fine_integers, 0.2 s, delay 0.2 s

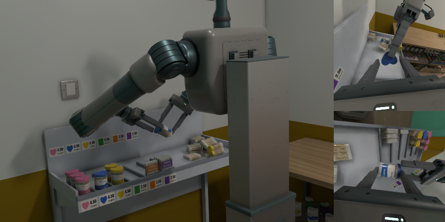R 581 -95 182, 24 58 -78, 13 77 62, 79. L 592 -41 187, -15 -82 -55, -94 -6 34, 73. Base. Camera -991 999 630, 80 -56 -19, -58 -81 -5
58115,-9457,18160,3050,27840,9511,7901,59164,-4050,18716,17404,-13570,5557,7328,0,0,0

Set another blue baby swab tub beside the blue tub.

58110,-9422,18188,3046,27838,9510,7605,58877,-5678,17498,17479,-13557,5546,5828,-1,-7,0
